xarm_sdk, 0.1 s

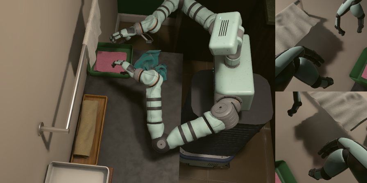R 621 -137 199, 65 18 -74, 66 35 66, 40, tips 13 13 105, 18 65 105, 3 66 105. L 590 23 199, 63 -22 -75, -66 36 -66, 40, tips 12 -13 105, 18 -66 105, 3 -66 105. Base. Camera 444 802 1471, 3 -46 -89, -100 -9 2
right.set_servo_cartesian([621.2, -137.1, 199.0, 138.4, 6.4, 112.4])
right.set_gripper_position(418)
right.move_thumb(12.8, 13.3, 104.7)
right.move_index(17.9, 65.4, 105.1)
right.move_middle(3.3, 65.7, 105.2)
left.set_servo_cartesian([590.1, 22.7, 198.9, -138.7, 4.6, -114.2])
left.set_gripper_position(419)
left.move_thumb(12.5, -13.4, 104.8)
left.move_index(17.8, -65.6, 105.3)
left.move_middle(3.2, -65.7, 105.1)
base.move(0.0, 0.0, 0.0)

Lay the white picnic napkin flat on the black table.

right.set_servo_cartesian([617.9, -133.3, 212.4, 131.6, 6.6, 108.7])
right.move_thumb(12.9, 13.1, 104.7)
right.move_middle(3.4, 65.3, 105.2)
left.set_servo_cartesian([592.4, 38.3, 212.4, -132.0, 5.1, -110.1])
left.set_gripper_position(421)
left.move_thumb(12.5, -13.2, 104.8)
left.move_index(17.7, -65.9, 105.3)
left.move_middle(3.3, -65.8, 105.0)
base.move(0.0, -0.3, 0.0)
